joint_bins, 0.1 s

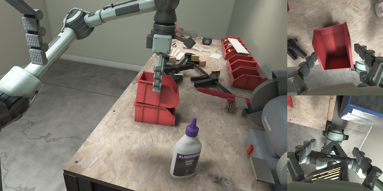R joints 160 9 -105 76 -22 107 -113, 331 39 1192, 0 0 -100, 0 -100 0, 116. L joints -23 123 41 84 121 -106 -158, 487 420 1035, 0 -2 -100, 9 -100 2, 116. Torso joints 236. Camera 565 -151 1317, -18 85 -50, 97 25 6

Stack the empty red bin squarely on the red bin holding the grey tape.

128 128 128 128 128 128 128 255 128 129 128 128 128 127 128 255 128
